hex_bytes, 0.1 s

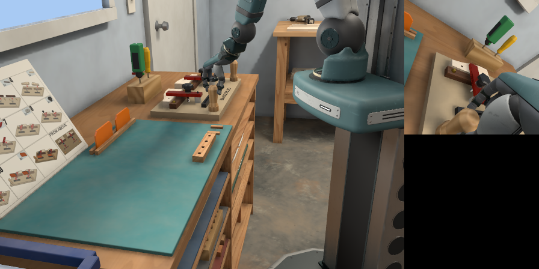R 26 382 1294, -3 100 1, -69 -3 72, 22, tips 13 22 124, 16 74 125, 7 45 69. Base. Camera 1284, -1 39 92, 100 3 0

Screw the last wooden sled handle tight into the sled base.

800800800800800800DF07CF8398008417D47FD800800800800800800
